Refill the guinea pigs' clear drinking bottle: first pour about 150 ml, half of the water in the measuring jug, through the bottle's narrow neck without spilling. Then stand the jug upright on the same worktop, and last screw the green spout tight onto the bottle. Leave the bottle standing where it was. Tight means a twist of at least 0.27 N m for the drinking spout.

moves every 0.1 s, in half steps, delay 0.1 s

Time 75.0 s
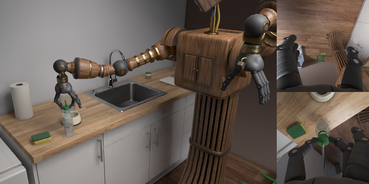C522 R395651569504600498597497525025t500478644i523578645m500521646r477579644e470604605 L594581460500600500429500570126t500576645i523426647m500426647r477426647e661496506

hold
hold
hold
hold
hold
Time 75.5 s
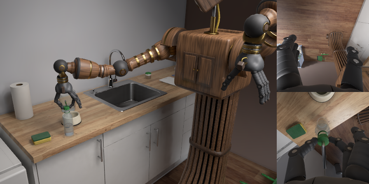C522 R395651569504600498597497525025t500478644i523578645m500521646r477579644e470604605 L594581459500600500429500570126t500576645i523426647m500426647r477426647e662496506

R500500502
R501498504
hold
hold
hold
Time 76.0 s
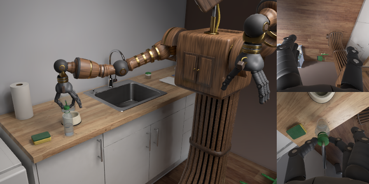C522 R395651570504600498597497525025t500478644i523578645m500521646r477579644e470604606 L594581460500600500429500570126t500576645i523426647m500426647r477426647e662496506

R499500496
R500500498
hold
R501500504
hold
